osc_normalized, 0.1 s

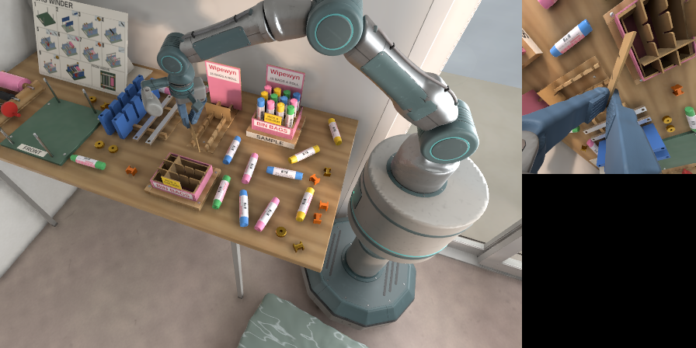R 728 89 140, 9 -7 -99, 73 69 1, 2. Base. Camera 293 681 827, 18 -56 -80, -94 -34 2

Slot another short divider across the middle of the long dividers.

[-0.023, 0.076, 0.008, -0.013, -0.001, -0.163, 1.00, 0.000, 0.000, 0.000]
